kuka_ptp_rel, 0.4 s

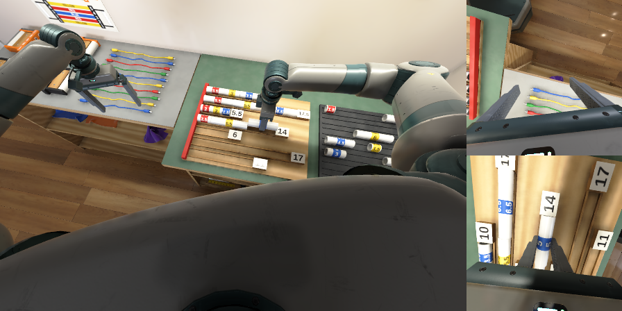R joints 58 46 -84 114 62 -84 2, 495 -225 866, 0 0 -100, -92 40 0, 32. L joints 62 44 -66 88 70 -92 39, 648 329 947, 0 0 -100, 0 100 0, 128. Torso joints 834. Base. Head -12 68. Camera 112 -12 1534, 37 -8 -93, -21 -98 0

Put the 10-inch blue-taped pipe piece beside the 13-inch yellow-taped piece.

R: PTP_REL {A1 -1.53, A2 -0.89, A3 -0.59, A4 -2.10, A5 -1.64, A6 1.60, A7 -0.64}
R: GRIP(22.1)
